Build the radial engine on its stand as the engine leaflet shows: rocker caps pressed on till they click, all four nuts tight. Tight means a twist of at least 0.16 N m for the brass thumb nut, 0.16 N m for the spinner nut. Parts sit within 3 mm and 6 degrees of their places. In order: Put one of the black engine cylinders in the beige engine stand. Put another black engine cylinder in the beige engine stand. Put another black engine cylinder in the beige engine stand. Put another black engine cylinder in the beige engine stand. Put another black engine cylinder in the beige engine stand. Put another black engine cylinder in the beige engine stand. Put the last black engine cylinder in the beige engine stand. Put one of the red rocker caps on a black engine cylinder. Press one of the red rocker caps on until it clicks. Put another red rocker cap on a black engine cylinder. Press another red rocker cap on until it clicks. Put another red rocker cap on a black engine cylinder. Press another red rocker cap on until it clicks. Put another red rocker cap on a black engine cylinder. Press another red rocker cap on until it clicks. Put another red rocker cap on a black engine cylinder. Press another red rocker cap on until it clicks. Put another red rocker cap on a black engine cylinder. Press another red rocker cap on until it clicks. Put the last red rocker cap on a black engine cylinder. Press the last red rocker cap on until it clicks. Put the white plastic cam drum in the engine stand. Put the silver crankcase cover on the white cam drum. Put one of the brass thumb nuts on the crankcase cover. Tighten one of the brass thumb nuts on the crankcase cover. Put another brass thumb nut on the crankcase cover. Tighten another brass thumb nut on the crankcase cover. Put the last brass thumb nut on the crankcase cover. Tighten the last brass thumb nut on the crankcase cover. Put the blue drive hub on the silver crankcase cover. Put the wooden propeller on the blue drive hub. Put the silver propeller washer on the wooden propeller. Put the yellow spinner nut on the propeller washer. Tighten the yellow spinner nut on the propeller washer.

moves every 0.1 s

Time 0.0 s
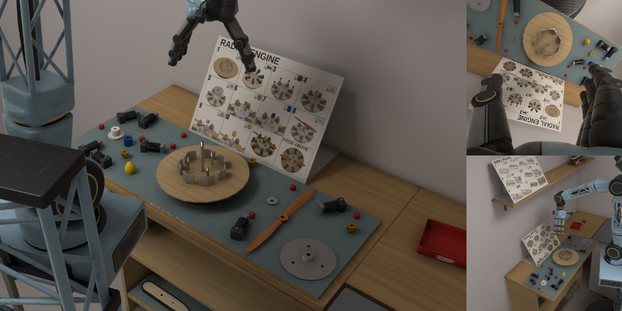C536 R489650548500600500405500530152t500408676i530590678m500590678r470590678e427541459

hold
R500500501
R501500503 B498500500
R502500505 B495500500
R502500507 B492500500
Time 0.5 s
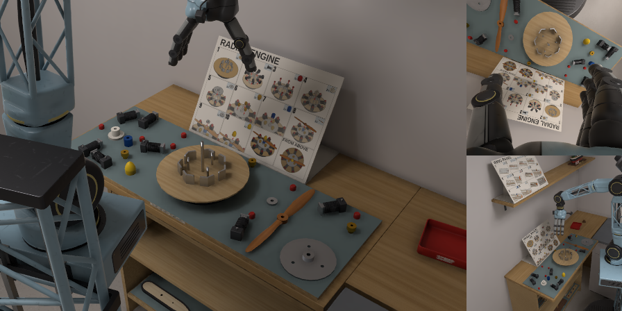C536 R489650548500600500405500530152t500408676i530590678m500590678r470590678e427541460

R503500509 B490500500
R503500511 B488500500
R504500512 B487500500
R505499514 B485500500
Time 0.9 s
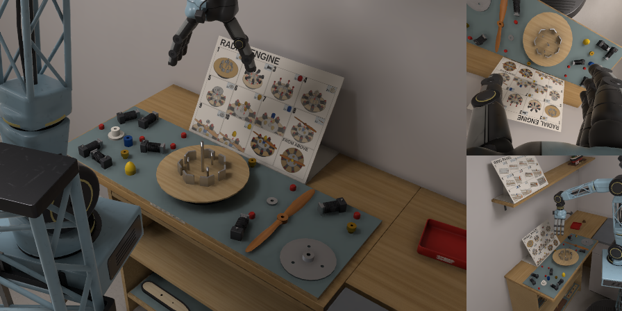C536 R489650548500600500405500530152t500408676i530590678m500590678r470590678e428542459

R505500515 B484500500
R505500515 B484500500
R505500514 B485500500
R505500514 B485500500
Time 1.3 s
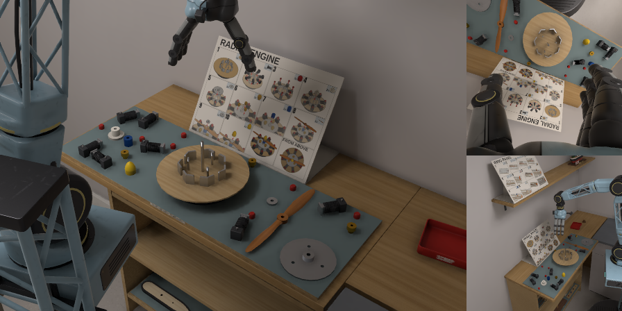C536 R489650548499600500405499530152t500408676i530590678m500590678r470590678e430543457

R505500513 B486500500
R504500512 B487500500
R504500511 B488500500
R503501508 B490500500
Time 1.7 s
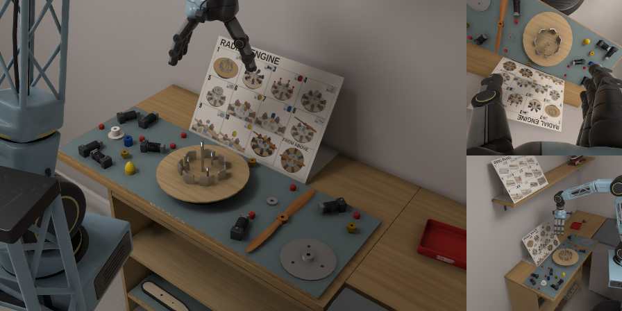C536 R489650548500600500405499530152t500408676i530590678m500590678r470590678e431544456

R502500506 B493500500
B496500500
R500500502
hold
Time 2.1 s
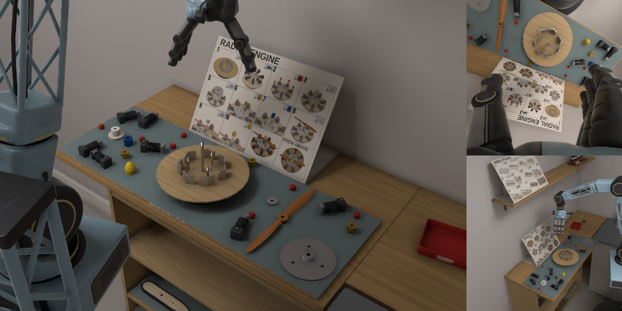C536 R489650548500600500405500530152t500408676i530590678m500590678r470590678e431544455

hold
hold
Ri500502499r500502499
Ri500511495r500511495
Ri500517491r500517491
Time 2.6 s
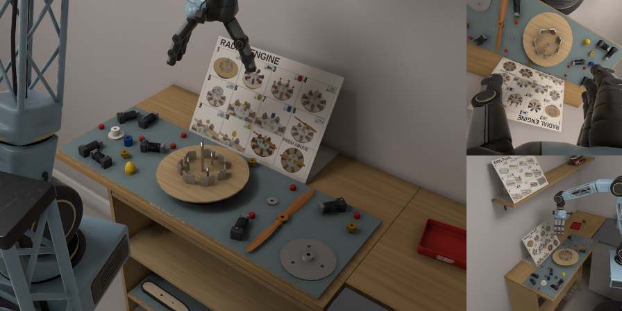C536 R489650548500600500405500530152t500408676i530596676m500590678r470596676e431544455

Ri500523487r500523487
Ri500521487r500521487
Ri500518487r500518487
hold
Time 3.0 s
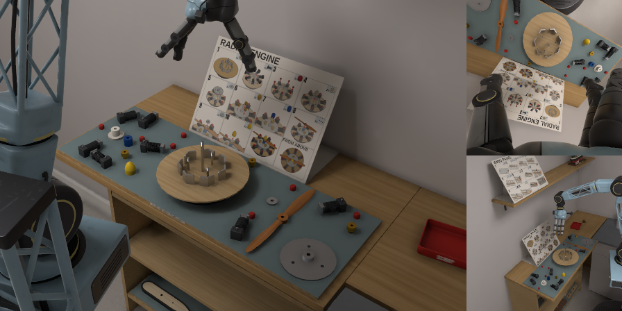C536 R489650548500600500405500530152t500407676i530622659m500590678r470622659e431544455

hold
Ri500503497r500503497
R497505502500503500500t500504500m500497500
R491515506500509500500t500507500m500493500
R485524510500514500500t500509500m500491500
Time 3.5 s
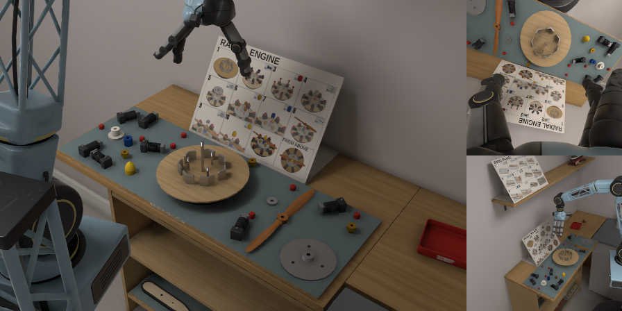C536 R487654550500600500408500538149t500413676i530622660m500585679r470622660e431544456

R482529511500517500500t500510500i500503497m500490500r500503497
R481531511500518500500t500510499m500490499
R481532512500518500500t500508499m500490499
R480532513500518500500t500507500m500490500
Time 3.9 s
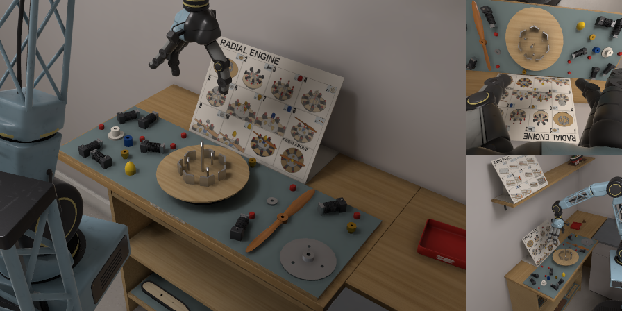C536 R479668555500600499421500562124t500424676i530621660m500571678r470621660e433546462

R480532513501518500500t500506500m500490500
R480531512501518500500t500507500m500489500
R481531511500519500500t500508500m500488500
R481532512500519500500t500508500m500489500
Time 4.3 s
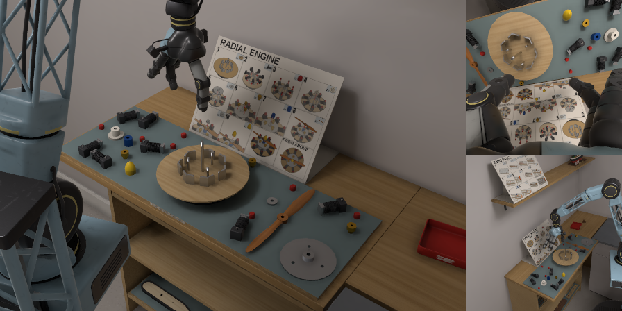C536 R470681560500600499441501581103t500432676i530621660m500558678r470621660e433548470

R480532513501518500500t500508500m500489500
R480531512501518500500t500508500m500489500
R480531512501518500500t500509499m500488500
R480532512501518500500t500509499m500488500
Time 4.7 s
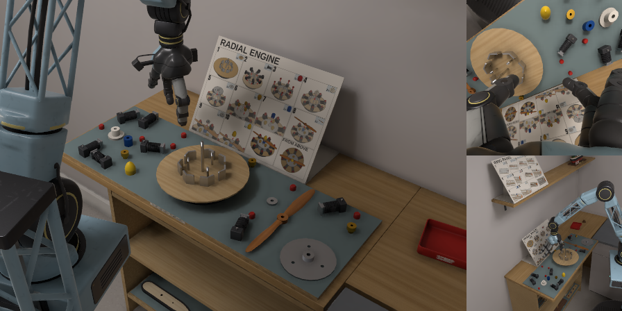C536 R462695565500600500466500594081t500441676i530621660m500544678r470621660e433552479

R480532512500518500500t500510500m500488500
R481532512500518500500t500509500m500488500
R481532513501518500500t500510500m500495500
R480531512501518500500t500511500m500495500
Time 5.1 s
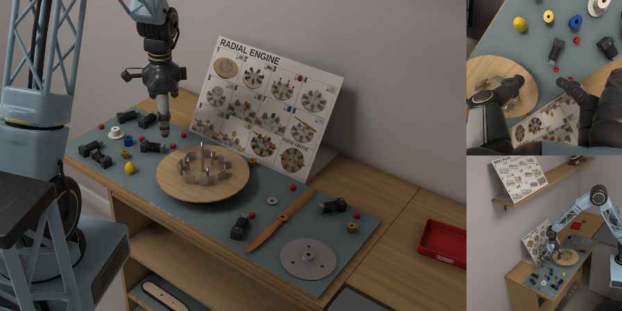C536 R454709570500600499492501600059t500451676i530621660m500533678r470621660e431557491

R480531511501518500500t500512500m500496500
R482529511501517500500t500512500
R486526509500514500500t500512500
R491517506500509500500t500505499i500503497m500491498r500503497
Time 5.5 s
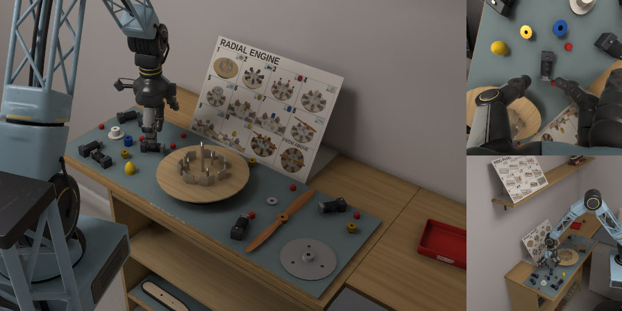C536 R447720574500600499516501599042t500464676i530621660m500529678r470621660e428563501

R496508502t500501500i500504496m500499500r500504496
R499501500t500502500i500504496m500502500r500504496
Rt500503500i500503497m500504501r500503497
hold
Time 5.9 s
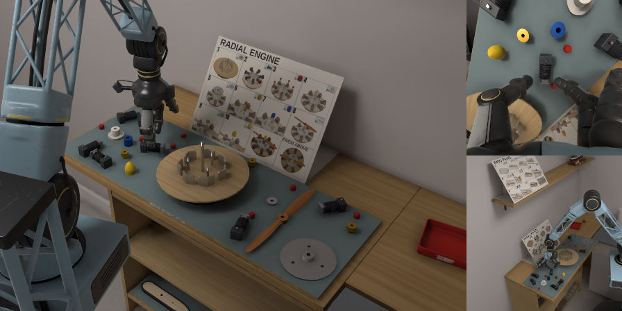C536 R446721575500600500517500599039t500466676i530620661m500529678r470620661e427564503

R500505501t500502500i500503497r500503497
R499515503i500503497r500503497
R499523504t500503500i500506495m500497500r500506495
R499524503501500499500t500504500m500495500
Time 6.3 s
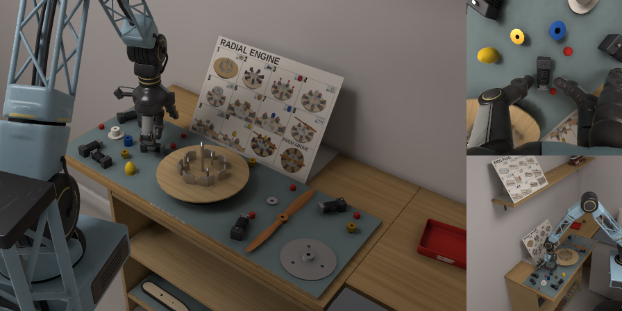C536 R446728576500600499517501599036t500469676i530620661m500528678r470620661e428567507

R499517500t500504500m500495500
Rt500504500m500495500
R500501500t500504500m500495500
Rt500504500m500495500
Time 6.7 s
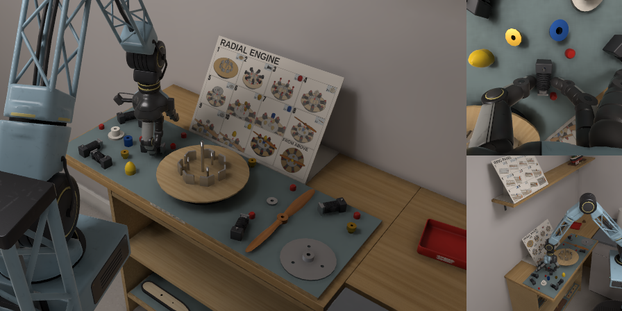C536 R446731576500600500517499599025t500473676i530624658m500522678r470624658e428569509

Rt500504500m500495500
Rt500501500m500499499
Rt500503499i500498501m500495498r500498501
Ri500495504m500494498r500495504
Rt500504499i500494505m500493498r500494505
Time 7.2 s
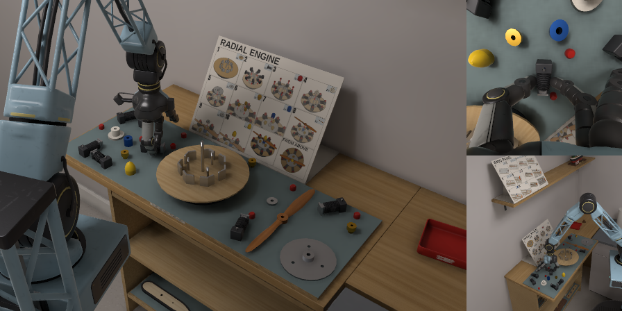C536 R446731576500600501517499599023t500474676i530619662m500521678r470619662e428569509

R500498500t500507498i500497503m500489496r500497503
R500495500t500511496i500498502m500482493r500498502
R500489500t500513495i500497502m500480492r500497502
R501482500i500495504r500495504
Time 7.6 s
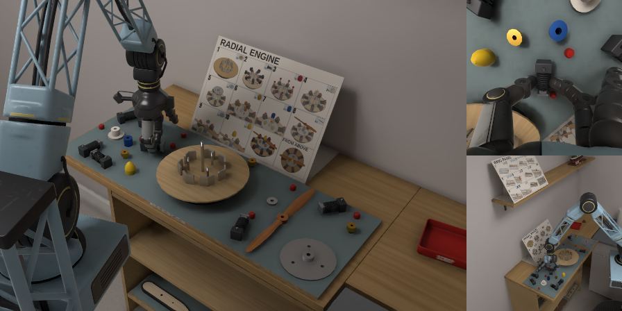C536 R446729576500600501517499599021t500475675i530613666m500519677r470613667e427568508

R501478500i500496503r500496503
R500479499i500498501r500498501
R500486500
R500494500
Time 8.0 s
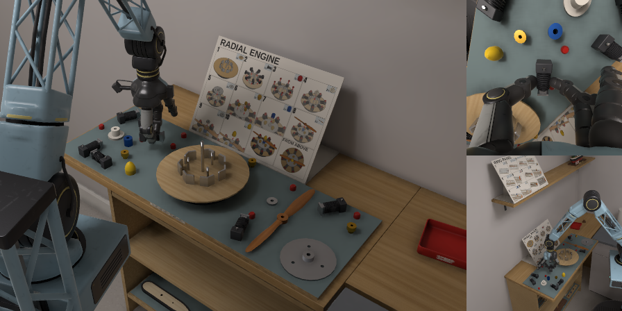C536 R446721576501600501517499599020t500476675i530608670m500519677r470608670e426564503

Ri500496502r500496502
Ri500495503r500495503
Ri500494503r500494503
R503493495500501500500i500495503r500495503
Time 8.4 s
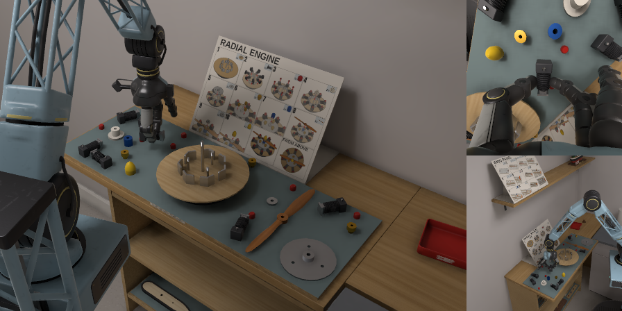C536 R446721576500600501517499599020t500476675i530604672m500519677r470604672e426564503

R509483486500503500500
R517475472500507501500i500496502r500496502
R526476458500511501500i500498501r500498501
R531481451499514500500
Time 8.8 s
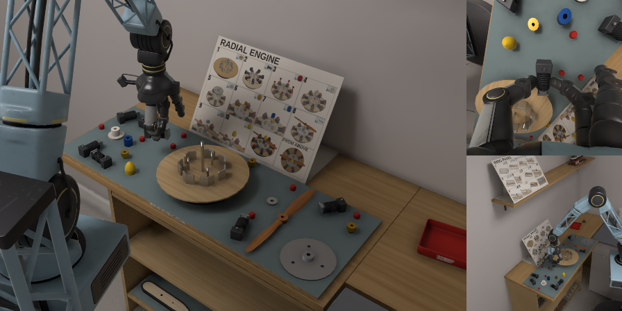C536 R453713565500600501526499597020t500476675i530599675m500519677r470599675e428557492

R532485450499514500500i500498500r500499500
R526493458499511500500
R518504471499508500500
R509508485499505500500i500498501r500497501
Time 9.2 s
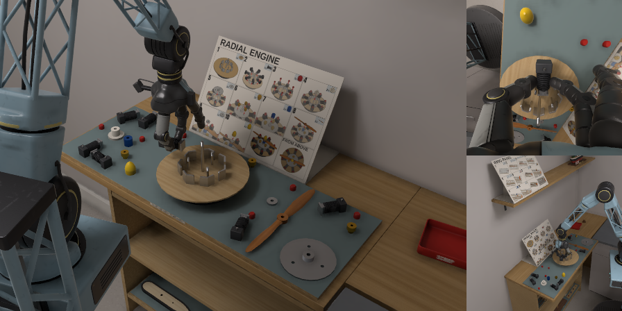C536 R464710548500600501542499591020t500476675i530597675m500519677r470598675e430552481

R504505495
R501501498
hold
hold
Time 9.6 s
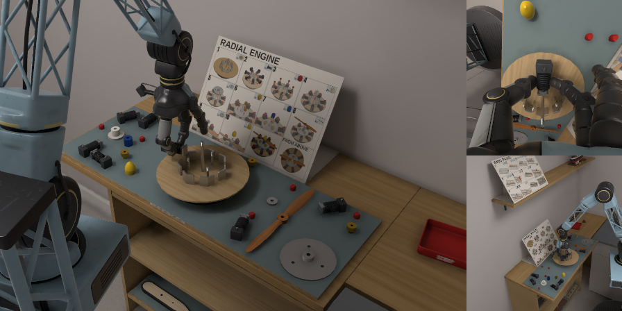C536 R464711546500600500544500590020t500476675i530595676m500519677r470595676e430553482

R500502501501500501500
R501505500
R501505500501500501500
R500504500
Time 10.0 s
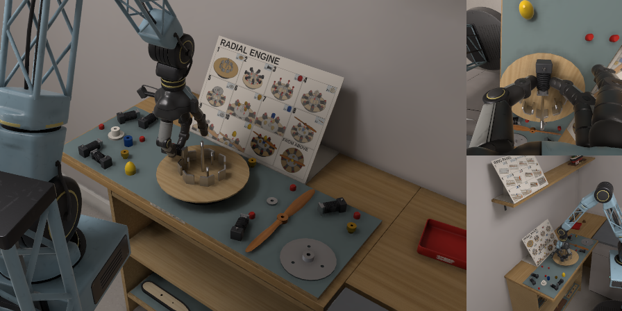C536 R465712547499600501544499590020t500476675i530595676m500519677r470595676e431553482

R500505500
R500508500
R500514500
R500517499
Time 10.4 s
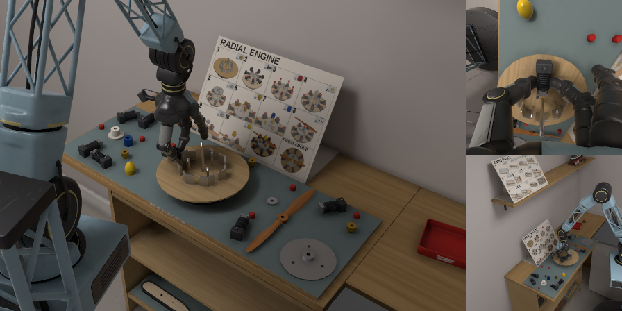C536 R465716547499600501544499590020t500476675i530595676m500519677r470595676e433554485

R500515500
R500509500
R500503500501500500500
hold
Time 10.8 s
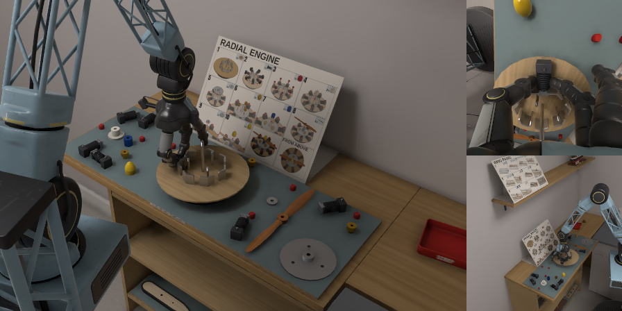C536 R465721547499600502544499590020t500476675i530595676m500519677r470595676e434556488

hold
Rt500509497m500485495
R500500500t500503499m500495498
Rt500499500m500501500
R500500500
Rt500499500
Rt500499500m500501500
R500499500t500497500m500503500
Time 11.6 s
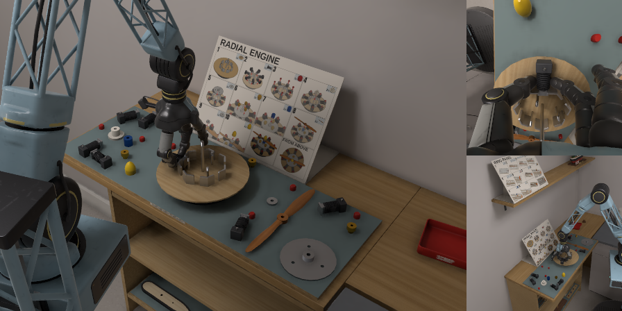C536 R465720547499600502544499590024t500474675i530595676m500521678r470595676e434556488

R500495500t500493500i500510495m500508500r500510495
R500485500t500493500i500519490m500508500r500517491
R500473500t500496500i500522486m500505500r500517490
R500457500t500500501r500516489
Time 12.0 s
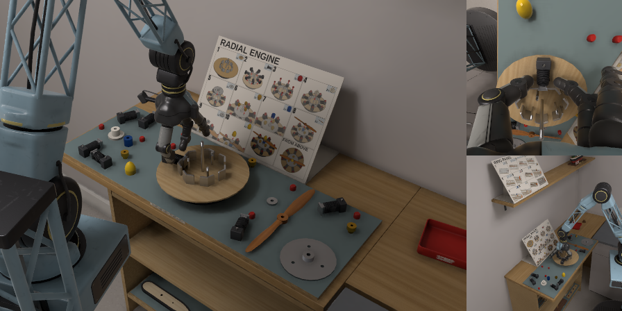C536 R465714547499600502543498590038t500467675i530613667m500529678r470610668e432554483

R502447498499502500500r500513490
R510445488499509500500t500501500i500507495r500510492
R519452477499518500500i500507495r500506495
R530474464499529500500
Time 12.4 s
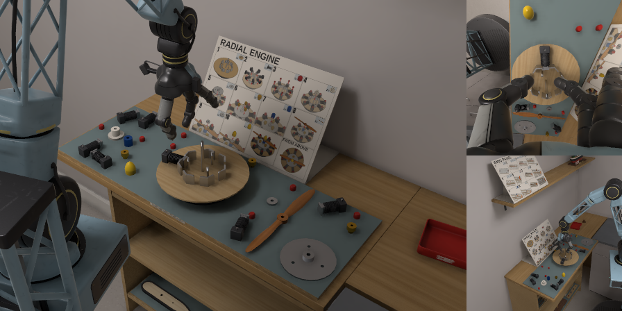C536 R468693542499600502555498584037t500468676i530618663m500529678r470623658e426546466

R538497455498537500500i500505495
R542513451498541500500i500505495r500501499
R542517450498541500500
R541518450498541500500
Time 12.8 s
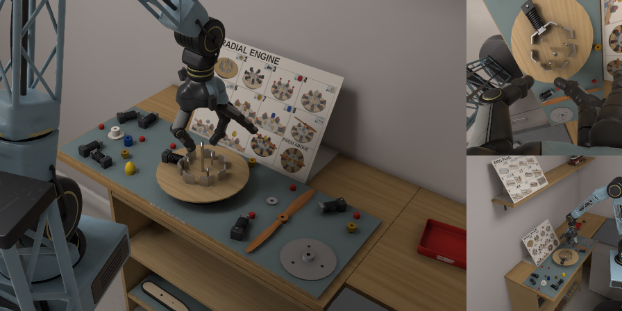C536 R485695523499600501591500541037t500468676i530623658m500529678r470624657e429545461

R540519451499540500500
R539523452499539499500
R537527454499536499500
R530536463499529499500
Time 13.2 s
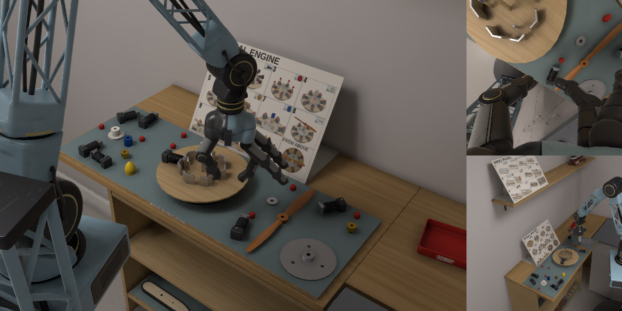C536 R501704503499600500599501486037t500468676i530624657m500529678r470625657e436548466

R522543474500521499500
R512540486500512499500
R504529494
R500515498
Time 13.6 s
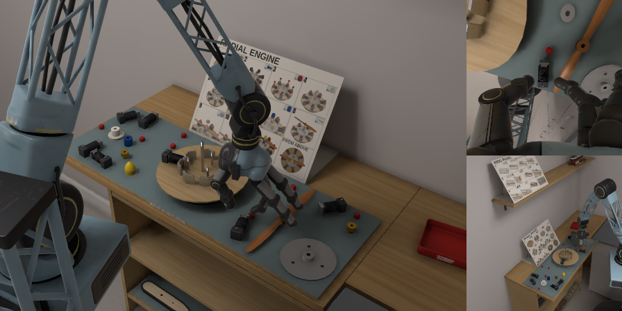C536 R508720496499600500594501466037t500468676i530624657m500529678r470625657e448554475

R499505500
hold
hold
R500511500
